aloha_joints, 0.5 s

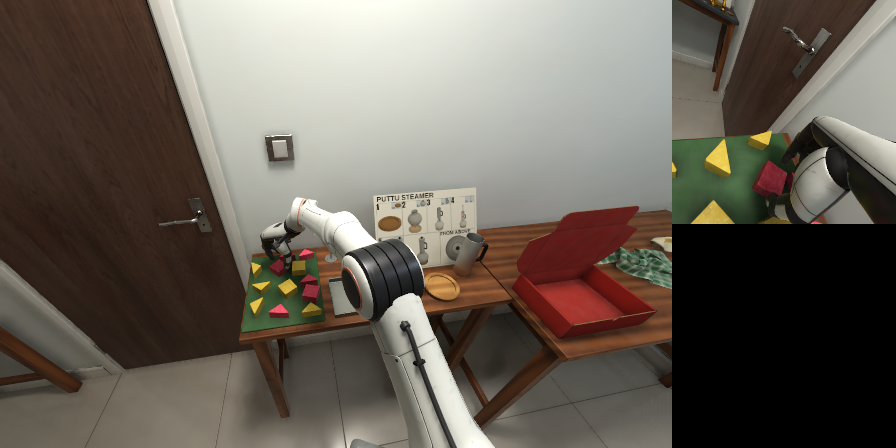R joints -39 47 67 20 44 -62, 615 561 859, 0 1 -100, 35 94 1, 34, tips 22 29 177, 21 106 178, 9 62 105, -14 57 94, -30 55 85. Torso joints 440. Camera 26 181 1522, 78 21 -59, 26 -97 0
[-0.679, 0.812, 1.162, 0.341, 0.761, -1.075, 0.25, 0.022, 0.029, 0.177, 0.021, 0.106, 0.178, 0.009, 0.062, 0.105, -0.014, 0.057, 0.094, -0.030, 0.055, 0.085, 0.440]

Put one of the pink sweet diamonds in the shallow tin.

[-0.679, 0.827, 1.181, 0.377, 0.723, -1.096, 0.21, 0.022, 0.030, 0.177, 0.022, 0.098, 0.178, 0.009, 0.062, 0.105, -0.014, 0.058, 0.094, -0.029, 0.055, 0.085, 0.440]
